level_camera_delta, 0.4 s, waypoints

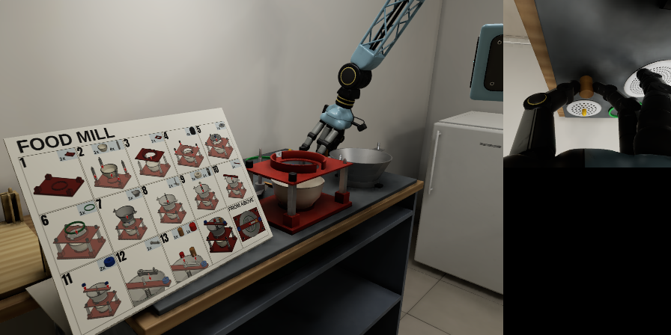R 263 336 1296, -25 95 19, -70 -4 -72, 19, tips 0 -23 175, 30 94 176, 0 19 177, -30 95 176. Base. Camera 393, 0 29 96, 100 0 0

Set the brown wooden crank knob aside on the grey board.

R501509499500500500485t500519493i500501500m500470485r500501499
